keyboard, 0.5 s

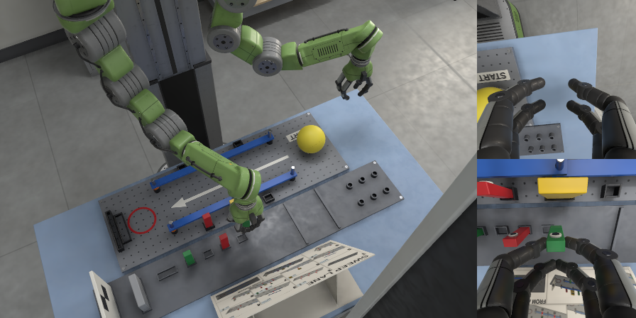R -34 1209 509, 0 100 0, 90 0 43, 18, tips 18 -17 146, 18 16 146, -18 4 145, -18 -6 145. L 337 1184 986, 0 100 0, 96 0 29, 32, tips 18 24 147, 18 -24 146, -18 -24 147, -18 24 146. Base. Camera 1325, -4 85 52, 100 5 0

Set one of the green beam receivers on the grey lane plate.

R> d64 r9 w97 x15 L> x1
